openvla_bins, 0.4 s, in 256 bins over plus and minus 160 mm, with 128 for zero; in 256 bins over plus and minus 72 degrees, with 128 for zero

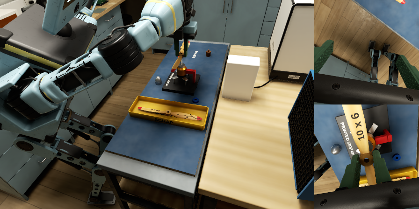R 98 -207 832, 9 74 66, 93 17 -32, 23. L -14 -477 986, 9 74 67, 2 67 -74, 110. Base. Camera 577, -9 -74 -67

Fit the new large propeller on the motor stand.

128 132 133 128 128 128 0 128 128 128 128 128 128 255 128 128 128
